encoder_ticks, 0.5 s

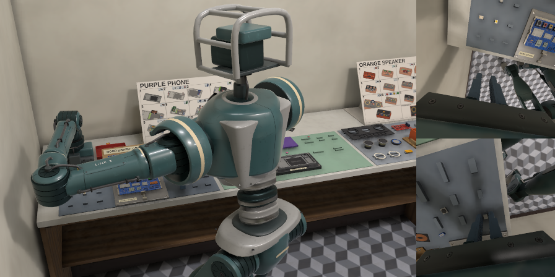R joints 64 20 -91 117 -116 92 37, 298 -13 22, 0 0 -100, -87 49 0, 15. L joints 80 72 -77 114 89 -95 12, 398 332 156, -1 0 -100, -50 -87 0, 18. Torso joints 385. Base. Camera -716 888 953, 61 -63 -48, -71 -70 1
2780,2270,1009,3383,727,3095,2470,15,2961,2864,1169,3347,3061,970,2188,18,385,0,0,2048

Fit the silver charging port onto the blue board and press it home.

2778,2270,1006,3382,723,3093,2469,0,2961,2864,1169,3347,3061,970,2188,18,385,0,0,2048
